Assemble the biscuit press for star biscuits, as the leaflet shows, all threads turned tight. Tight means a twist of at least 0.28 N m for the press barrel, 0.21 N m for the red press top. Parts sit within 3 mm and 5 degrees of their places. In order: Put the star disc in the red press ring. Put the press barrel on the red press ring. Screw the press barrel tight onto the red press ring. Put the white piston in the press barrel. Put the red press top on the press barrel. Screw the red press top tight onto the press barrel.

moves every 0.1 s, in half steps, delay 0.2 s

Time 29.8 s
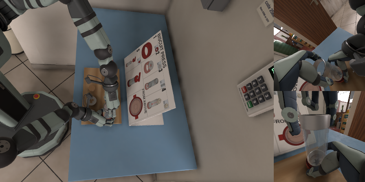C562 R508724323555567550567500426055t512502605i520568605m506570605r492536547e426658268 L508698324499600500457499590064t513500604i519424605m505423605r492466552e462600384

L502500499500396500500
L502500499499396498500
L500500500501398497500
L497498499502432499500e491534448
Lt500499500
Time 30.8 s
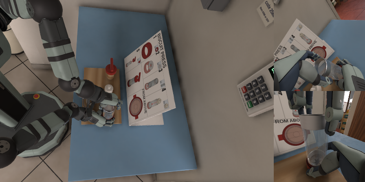C562 R508724323555567550567500426055t512502605i520568605m506570605r492536547e426658268 L508697324500600500401500484062t513498604i520424605m505423605r492466555e452601360

L499498498500502500500t500494500i500506500m500505500
L498498501500504500500t500494500i500505500m500505500
L498498501500508500500i499502500m500502500
L498500501500516500500t501481498i499508499m500509498r500500498
L497502502500548500500t502469493i499514498m500514496
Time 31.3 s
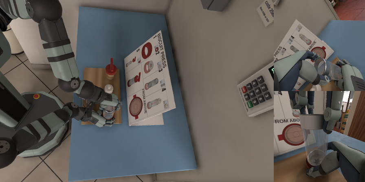C562 R508724323555567550567500426055t513502605i520568605m506570605r492536547e426658269 L508697323500600500401500486050t512492604i520430605m505429605r492466555e452601360

L496502500499584503500t502465491i499517498m500517496r500500497
L494500501499602503500t502465491i499518498m500518496
L494500501498606501500t501469493i498517498m500516497r500500498
L493500499498606501500t501473494i499514498m501514497r500500498
L494500497498606501500t501478496i499511499m501511498r500500498
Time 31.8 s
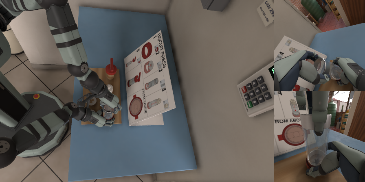C562 R508724323555567550567500426055t513502605i520568605m506570605r492536547e426658269 L508697323500600501409499540046t513490604i520431605m504431605r492466552e456596372

L494500497498608501500t501484498i499508499m501508499r500500498
L495500498500608500500t501488499i499506500m500506499r500500498
L496500500500608500500t501490499i499505499m500505499r500499498
L496500500498606501500t501489499m500506499r500499498
L495500498498606501500t501484498i499507499m501508499
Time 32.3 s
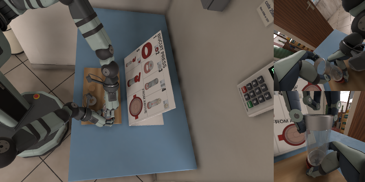C562 R508724323555567550567500426055t513502605i520568605m506570605r492536547e426658268 L507698323500600501485499599047t512491605i520431605m505431605r492466550e465604385

L495500498500602500500t502476496i499510499m500511498r500499499
L496500500500566500500t502473495i499511499m500512497
L494500501500524500500t501474495m500511497
Lt501476496m501510498
Lt501477496i500509499m501509498
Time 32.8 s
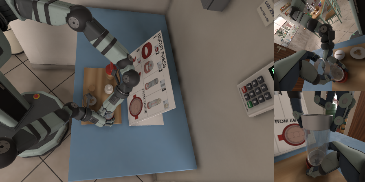C562 R508724323555567550567500426055t513502605i520568605m506570605r492536547e426658268 L507698324500600500567500575047t513491604i520432605m504432605r492465547e471626379

Lt500481497i500508499m500508498
Lt500492500i500503500m500503500
L495498498501494502500t501500500i499500500m499500500
L495498498501490502500t501500500i499499500m500499500
L495498498500486500500t501500500i500499500m500499500
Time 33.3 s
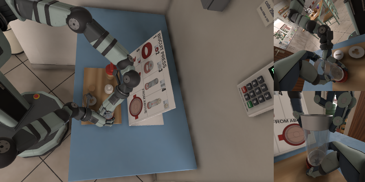C562 R508724323555567550567500426055t513502605i520568605m506570605r492536547e426658268 L507698324501600500568499573047t512492604i520432605m505432605r492464547e471626379

L494498497498454501500t501499500i500498500m500498500
L495500498498416501500t501500500i500497500m500497500e484418529
L496498500500398500500t501503500i500494500m500494500r500501502
L497498499500394500500t501504500i500493500m501494500r500501504
L500498500500394500500r500501505
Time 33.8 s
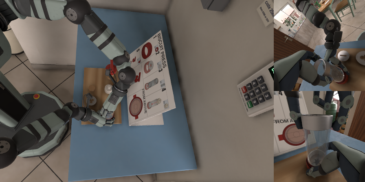C562 R508724323555567550567500426055t513502605i520568605m506570605r492536547e426658268 L507698323500600500538500593053t512496604i520430605m504430605r492464547e469615383

L500500500502394499500t501501500r500501505
L500500500502394499500t500499500r500501504
L501500502502396499500
L501498502501396497500r500500502e472490438
L502498499501394497500
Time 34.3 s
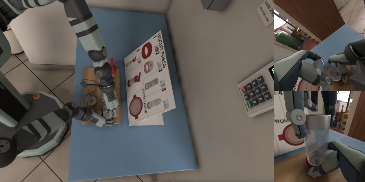C562 R508724323555567550567500426055t513502605i520568605m506570605r492536547e426658269 L507698323499600500442499581063t513499604i520423605m505424605r492466554e461598382

L502500499502394499500
L502500499502398499500
L499498498501430497500
L497498499499472498500
L497500502500494500500
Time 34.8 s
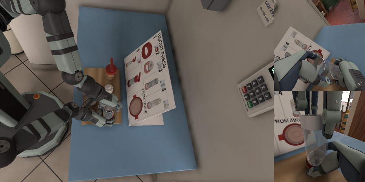C562 R508724323555567550567500426055t513502605i520568605m506570605r492536547e426658269 L507698323499600500400499506062t513498604i520423605m505424605r492466556e453600363

hold
Lt500498500i500502500m500501500
L500496500t500494500i500505500m500504500
L504494503t500494500i500505500m500505500
L504494503500502500500t500494500i500505500m500505500
